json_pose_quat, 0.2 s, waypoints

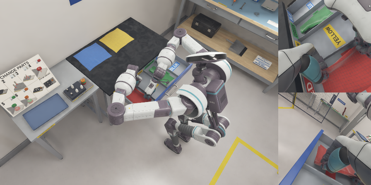R 421 186 764, 0 10 -99, -1 99 10, 0, tips 21 47 154, 28 62 155, 6 59 154. L 585 192 762, 1 41 -91, -1 91 41, 0, tips 21 -41 153, 29 -59 154, 7 -58 154. Base. Camera -5 928 2158, 31 -44 -84, -75 -66 7
{"right": {"position": [0.421, 0.186, 0.764], "rotation": [0.001, 0.005, -0.999, -0.053], "gripper": 0.000, "thumb": [0.021, 0.047, 0.154], "index": [0.028, 0.062, 0.155], "middle": [0.006, 0.059, 0.154]}, "left": {"position": [0.585, 0.192, 0.762], "rotation": [0.004, -0.004, 0.978, 0.210], "gripper": 0.000, "thumb": [0.021, -0.041, 0.153], "index": [0.029, -0.059, 0.154], "middle": [0.007, -0.058, 0.154]}, "base": [0.000, 0.000, 0.000]}

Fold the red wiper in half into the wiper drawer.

{"right": {"position": [0.421, 0.181, 0.771], "rotation": [0.001, 0.004, -0.999, -0.053], "thumb": [0.025, 0.080, 0.140], "index": [0.029, 0.042, 0.146], "middle": [0.007, 0.050, 0.149]}, "left": {"position": [0.585, 0.188, 0.765], "rotation": [0.003, -0.003, 0.978, 0.210], "thumb": [0.025, -0.070, 0.142], "index": [0.028, -0.042, 0.146], "middle": [0.007, -0.051, 0.150]}}
